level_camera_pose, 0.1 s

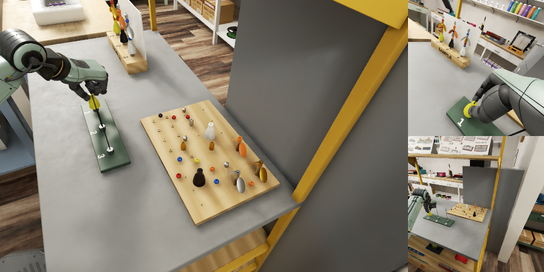R -318 488 636, -14 97 20, 70 -5 71, 3, tips 20 41 149, 22 72 150, 8 54 76, -13 51 67. Base. Camera 570, 4 72 70, 100 -6 0
R421622409486597520570495571003t500500500i500500500m500500500r500500500 B500500500

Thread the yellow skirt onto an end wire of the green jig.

R421622409486597520570495571006t500497500i500503500m500499501r500499501
